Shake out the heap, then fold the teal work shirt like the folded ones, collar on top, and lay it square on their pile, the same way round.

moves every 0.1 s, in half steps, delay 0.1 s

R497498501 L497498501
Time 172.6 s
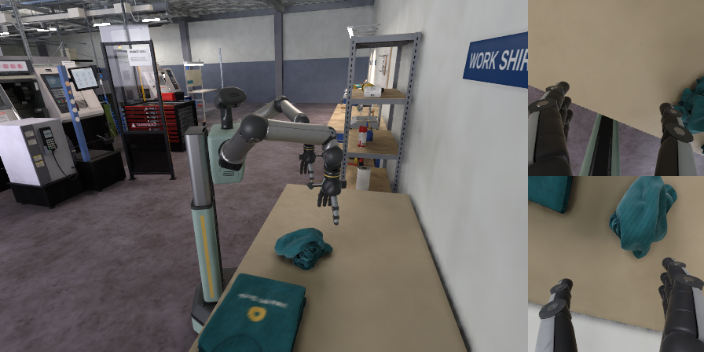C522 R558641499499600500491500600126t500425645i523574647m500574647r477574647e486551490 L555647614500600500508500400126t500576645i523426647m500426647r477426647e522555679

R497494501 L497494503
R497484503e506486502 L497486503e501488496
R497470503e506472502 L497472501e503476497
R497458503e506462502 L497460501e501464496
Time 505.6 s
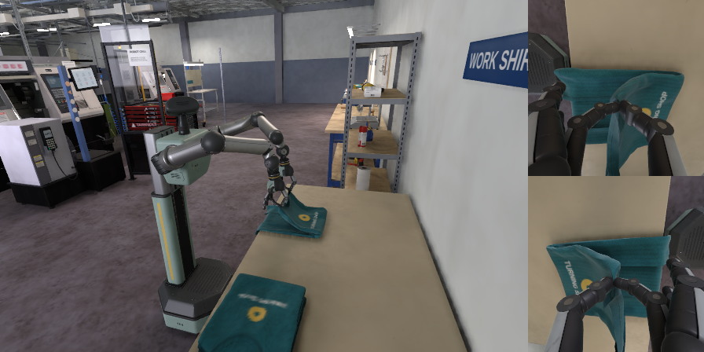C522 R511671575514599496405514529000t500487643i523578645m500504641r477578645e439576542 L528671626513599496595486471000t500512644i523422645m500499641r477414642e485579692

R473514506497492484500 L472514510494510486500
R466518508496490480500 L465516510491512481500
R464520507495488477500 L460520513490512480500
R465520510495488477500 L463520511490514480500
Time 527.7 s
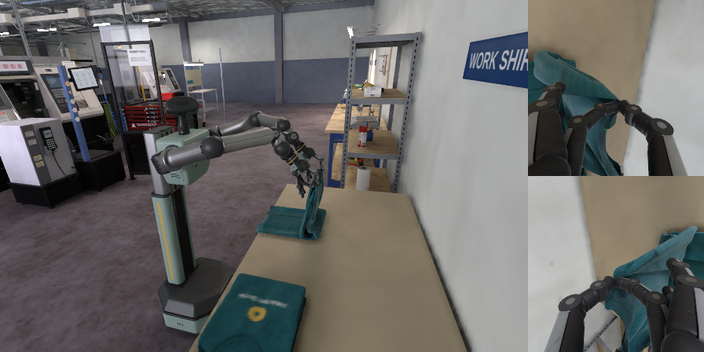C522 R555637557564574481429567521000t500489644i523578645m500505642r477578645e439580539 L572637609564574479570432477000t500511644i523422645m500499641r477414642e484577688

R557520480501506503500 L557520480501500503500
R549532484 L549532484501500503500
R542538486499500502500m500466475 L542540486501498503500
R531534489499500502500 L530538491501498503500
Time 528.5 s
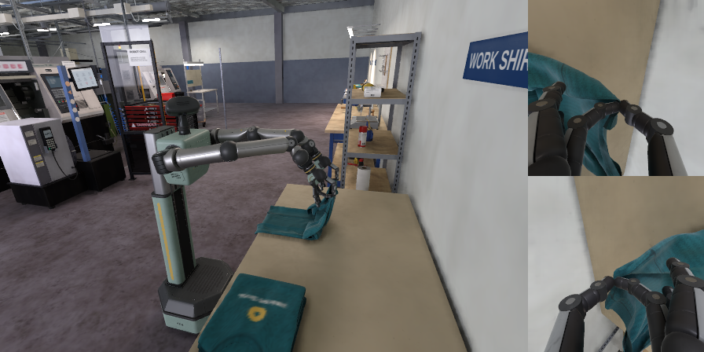C522 R572648551561576480427564524000t500489644i523578645m500505643r477578645e453592564 L589648603561577480573436476000t500511644i523422645m500499641r477414642e480594656

hold
L494500506
hold
R491500501
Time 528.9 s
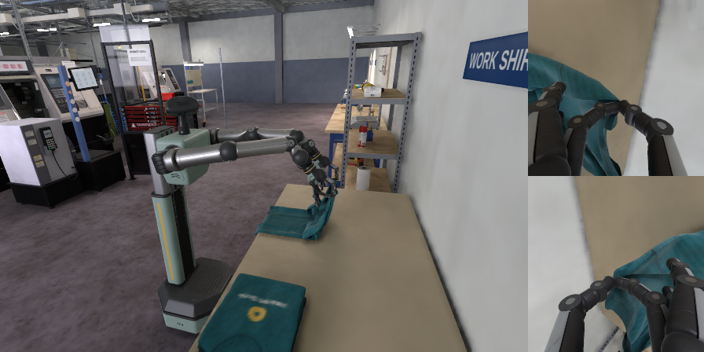C522 R572648551561576480427565524000t500489644i523578645m500505643r477578645e452592563 L590648603561577481573436476000t500511644i523422645m500499641r477414642e480595656

R489500503
hold
hold
hold
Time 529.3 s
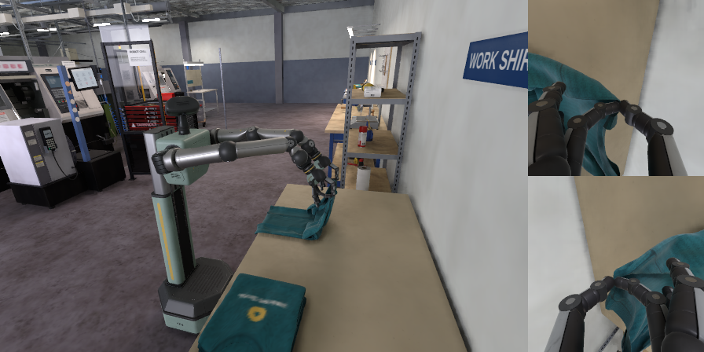C522 R572648551561576480427565524000t500489644i523578645m500505643r477578645e452592562 L589648603561577481573436476000t500511644i523422645m500499641r477414642e480595656

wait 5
B502500500
B508500500
B519500500
B529500500
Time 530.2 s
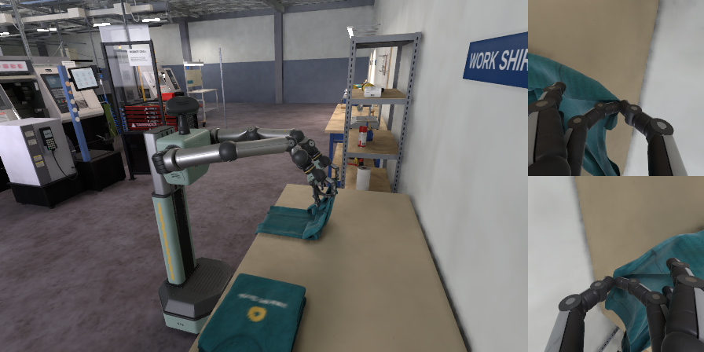C522 R572648551562576480428565524000t500489644i523578645m500505643r477578645e453592562 L590647603562576481573435476000t500511644i523422645m500499641r477414642e481595656

B536500500
B539500501
B539500501
B534500500
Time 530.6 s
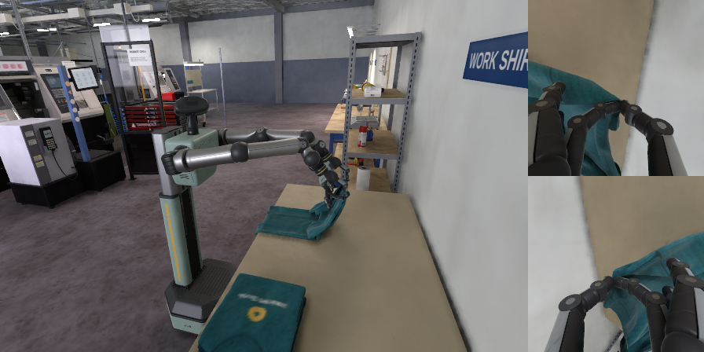C522 R587649546561577480427564524000t500489644i523578645m500505643r477578645e468592558 L605649599561577481573436476000t500511644i523422645m500499641r477414642e495595651

B525500500
B516500500
hold
hold
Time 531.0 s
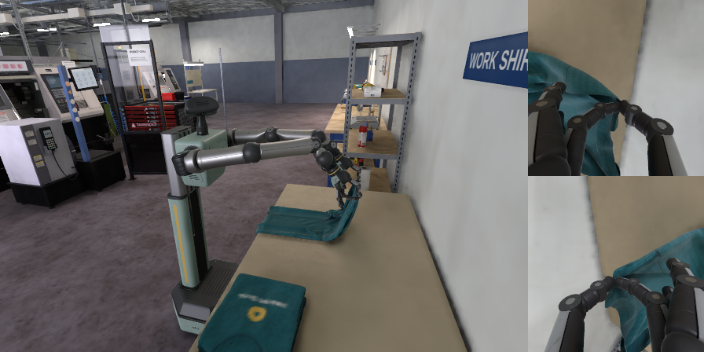C522 R599648543561576480427564524000t500489644i523578645m500505643r477578645e479591553 L617648595561577481573436476000t500511644i523422645m500499641r477414642e506594648

hold
R491500501
hold
hold
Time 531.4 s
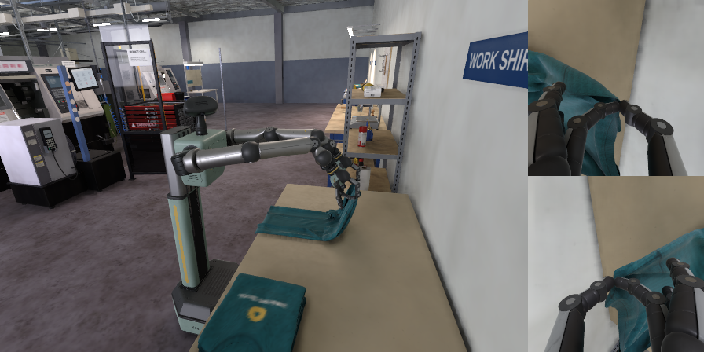C522 R598648543561576480427565524000t500489644i523578645m500505643r477578645e479592553 L616648596561577481573436476000t500511644i523422645m500499641r477414642e506595648

hold
hold
hold
hold
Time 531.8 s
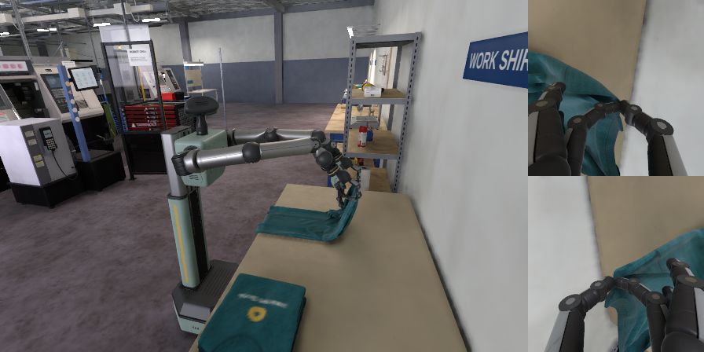C522 R598648543561576480427565524000t500489644i523578645m500505643r477578645e479591553 L616648595561577481573436476000t500511644i523422645m500499641r477414642e506595648

hold
hold
R493498502
R491498503 L488498505 B501500500
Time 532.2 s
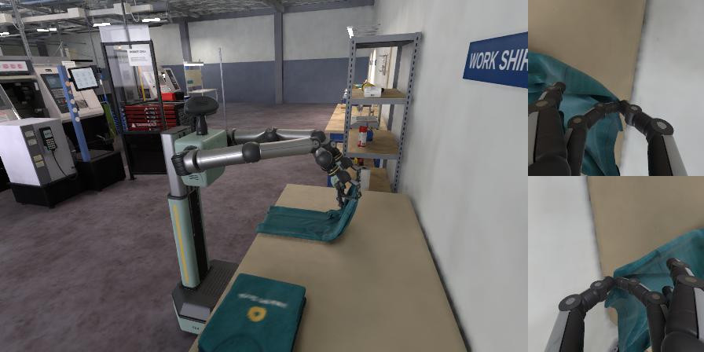C522 R598648543561576480427565524000t500489644i523578645m500505643r477578645e479591553 L616648595561577481573436476000t500511644i523422645m500499641r477414642e506595648

R489498503 L486498506 B502500500
R489498503 L487498508 B503500500
R489498503 L487500508 B504500500
R488498505 L485500508 B505500500
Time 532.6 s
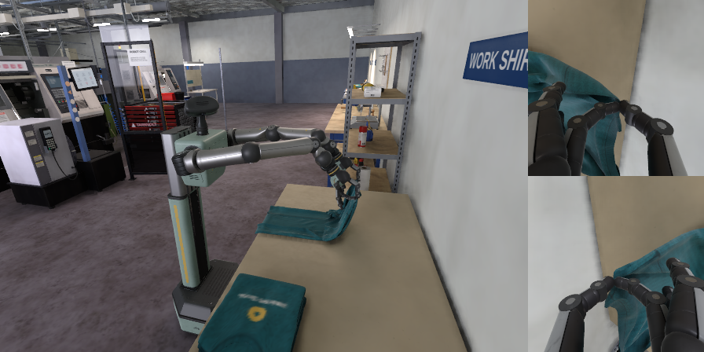C522 R598648543561576480427565524000t500489644i523578645m500505643r477578645e479591551 L616648596562576481573436476000t500511644i523422645m500499641r477414642e508593651

R486498504 L484500505 B505500500
R484498503 L484498505 B505500500
R484498505 L483496507 B506500500
R483498507 L481498507 B507500500
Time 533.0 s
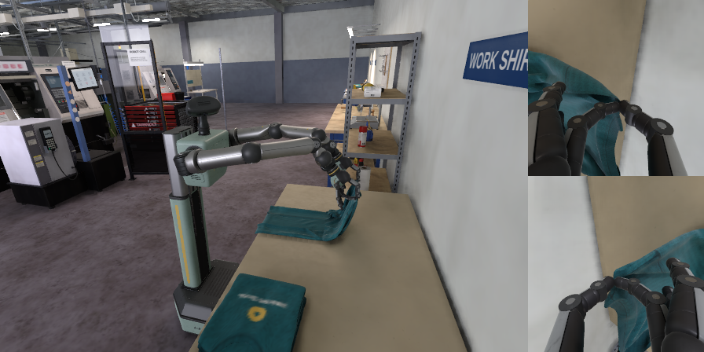C522 R598648543561576480427565524000t500489644i523578645m500505643r477578645e479590546 L616648596562576481573436476000t500511644i523422645m500499641r477414642e512590657

R482498505 L482500509 B508500500
R482500505 L481500509 B509500500
R481500507 L479498508 B509500500
R479498506 L479498508 B509500500
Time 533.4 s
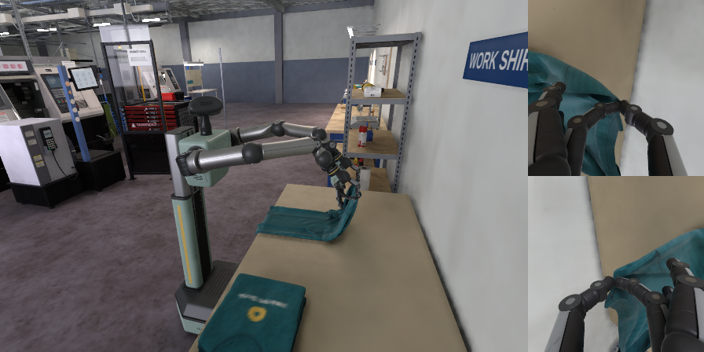C522 R598648543561576480428565524000t500489644i523578645m500505643r477578645e481589541 L616648596562576481573435476000t500511644i523422645m500499641r477414642e517588662

R477496507 L477498507 B510500500
R475496507 L476496509 B511500500
R476500509 L477498507 B511500500
R475500507 L476498509 B512500500
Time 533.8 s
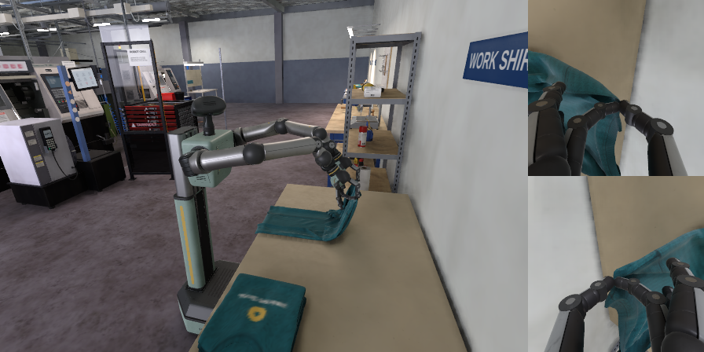C522 R598648543561576480428565524000t500489644i523578645m500505643r477578645e482587535 L616648596562576481573435476000t500511644i523422645m500499641r477414642e522585666

R474498509 L474498509 B513500500
R472496508 L474498510 B513500500
R474498510 L472500508 B513500500
R470498509 L470498509 B514500500
